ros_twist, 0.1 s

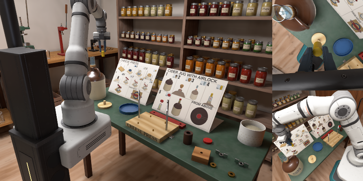R 563 256 1160, -1 -1 -100, 58 -81 0, 20. Base. Camera -499 -628 1378, 81 47 -36, 50 -86 0

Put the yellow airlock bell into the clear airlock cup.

twist: {linear: {x: 0.034, y: 0.216, z: 0.030}, angular: {x: 0.00, y: 0.00, z: 0.00}}
gripper: {position: 0.012}
cmd_vel: {linear: {x: 0.000, y: 0.000}, angular: {z: 0.00}}
